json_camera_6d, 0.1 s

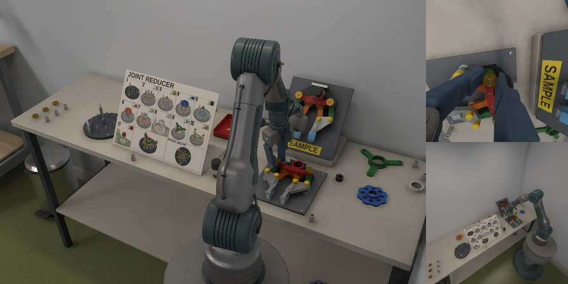R 238 57 1604, 12 77 63, 81 -44 39, 26. Base. Camera 1911, -5 -81 -59
{"arm": {"position": [0.238, 0.057, 1.604], "rotation": [-0.579, -0.459, 0.674, 0.807, -0.445, 0.389], "gripper": 0.026}, "base": [0.000, 0.000, 0.000]}

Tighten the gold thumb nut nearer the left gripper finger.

{"arm": {"position": [0.239, 0.058, 1.604], "rotation": [-0.479, -0.498, 0.723, 0.867, -0.396, 0.302], "gripper": 0.000}, "base": [0.000, 0.000, 0.000]}
